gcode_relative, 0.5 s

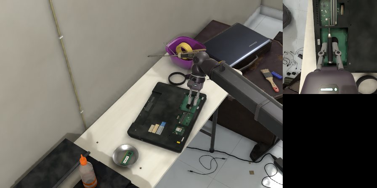R 799 459 38, -46 29 -84, 53 85 0, 13. Camera -341 764 1292, 70 -5 -71, -14 -99 -7

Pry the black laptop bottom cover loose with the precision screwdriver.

G91 G1 X-4.9 Y3.2 Z-0.4 A0.4 B0.2 C-0.8 S0.0
